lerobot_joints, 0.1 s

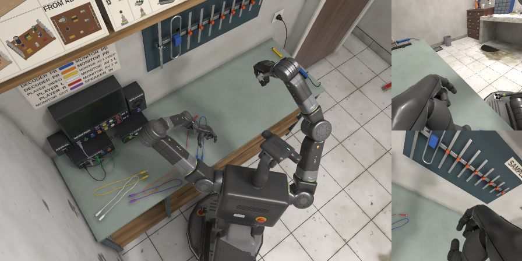R joints 149 0 -71 46 -83 99 -154, 501 59 527, 0 0 -100, 87 50 0, 8, tips 18 31 106, 18 64 108, 7 43 74, -10 40 66, -22 39 60. L joints -15 127 1 120 -4 44 111, 350 228 88, -42 -27 -87, -48 87 -4, 47, tips 15 -4 124, 15 -89 124, 7 -44 74, -10 -40 66, -21 -39 59. Torso joints 137. Base. Camera -344 288 1604, 45 1 -89, 15 -99 6
{"right_j1.pos": 149.0, "right_j2.pos": -0.5, "right_j3.pos": -71.1, "right_j4.pos": 45.5, "right_j5.pos": -82.6, "right_j6.pos": 98.5, "right_j7.pos": -154.4, "right_grip.pos": 8, "right_thumb_x.pos": 17.5, "right_thumb_y.pos": 30.6, "right_thumb_z.pos": 106.2, "right_index_x.pos": 18.0, "right_index_y.pos": 63.8, "right_index_z.pos": 108.0, "right_middle_x.pos": 6.6, "right_middle_y.pos": 43.3, "right_middle_z.pos": 74.3, "right_ring_x.pos": -9.9, "right_ring_y.pos": 40.1, "right_ring_z.pos": 66.4, "right_little_x.pos": -21.6, "right_little_y.pos": 39.0, "right_little_z.pos": 59.9, "left_j1.pos": -14.7, "left_j2.pos": 127.0, "left_j3.pos": 0.6, "left_j4.pos": 120.0, "left_j5.pos": -3.6, "left_j6.pos": 43.8, "left_j7.pos": 110.6, "left_grip.pos": 49, "left_thumb_x.pos": 15.2, "left_thumb_y.pos": -4.1, "left_thumb_z.pos": 123.5, "left_index_x.pos": 15.0, "left_index_y.pos": -88.9, "left_index_z.pos": 124.3, "left_middle_x.pos": 6.6, "left_middle_y.pos": -43.7, "left_middle_z.pos": 73.8, "left_ring_x.pos": -10.1, "left_ring_y.pos": -40.0, "left_ring_z.pos": 65.6, "left_little_x.pos": -21.3, "left_little_y.pos": -38.9, "left_little_z.pos": 59.3, "t1.pos": 136.7, "forward.pos": 0.0, "left.pos": 0.0, "turn_left.pos": 0.0}

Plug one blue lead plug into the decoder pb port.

{"right_j1.pos": 149.0, "right_j2.pos": -0.5, "right_j3.pos": -71.1, "right_j4.pos": 45.5, "right_j5.pos": -82.5, "right_j6.pos": 98.6, "right_j7.pos": -154.4, "right_grip.pos": 9, "right_thumb_x.pos": 17.6, "right_thumb_y.pos": 30.9, "right_thumb_z.pos": 105.9, "right_index_x.pos": 18.1, "right_index_y.pos": 63.9, "right_index_z.pos": 108.1, "right_middle_x.pos": 6.6, "right_middle_y.pos": 43.3, "right_middle_z.pos": 74.5, "right_ring_x.pos": -9.9, "right_ring_y.pos": 40.2, "right_ring_z.pos": 66.5, "right_little_x.pos": -21.3, "right_little_y.pos": 39.1, "right_little_z.pos": 59.5, "left_j1.pos": -24.5, "left_j2.pos": 131.6, "left_j3.pos": 8.6, "left_j4.pos": 116.3, "left_j5.pos": -7.3, "left_j6.pos": 51.7, "left_j7.pos": 104.3, "left_grip.pos": 49, "left_thumb_x.pos": 15.1, "left_thumb_y.pos": -4.0, "left_thumb_z.pos": 123.7, "left_index_x.pos": 14.9, "left_index_y.pos": -88.2, "left_index_z.pos": 123.5, "left_middle_x.pos": 6.6, "left_middle_y.pos": -43.7, "left_middle_z.pos": 73.9, "left_ring_x.pos": -10.2, "left_ring_y.pos": -40.1, "left_ring_z.pos": 65.5, "left_little_x.pos": -21.0, "left_little_y.pos": -39.5, "left_little_z.pos": 58.4, "t1.pos": 136.6, "forward.pos": 0.0, "left.pos": 0.0, "turn_left.pos": 0.0}
